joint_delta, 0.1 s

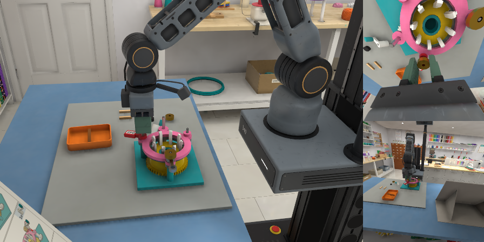R joints -9 23 105 -1 53 -167, 494 66 122, -1 -1 -100, 7 100 -1, 27. Torso joints 510. Base. Camera 529 799 573, -15 -84 -52, -99 16 3

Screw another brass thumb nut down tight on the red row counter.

R501508500503490496473
